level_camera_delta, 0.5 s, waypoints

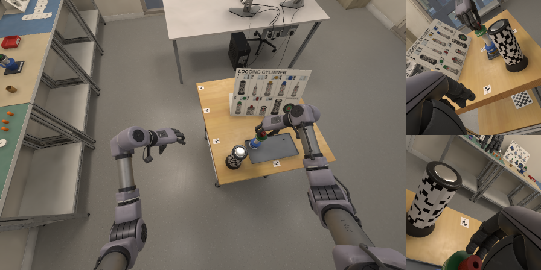R 318 742 338, 1 100 1, -99 1 15, 35, tips 15 22 124, 23 71 125, 5 71 125, -11 40 66, -27 37 59. L -144 698 253, 0 100 0, -87 0 -49, 96, tips 15 12 123, 26 -105 124, 5 -106 125, -16 -106 122, -40 -102 103. Base. Head -11 66. Camera 1802, 0 91 41, 100 0 0

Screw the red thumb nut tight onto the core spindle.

R499498500499429501499t500500500i500500500m500501500r500500500l500500500 L499500500500500500500t500500500i500500500m500500500 B500500500
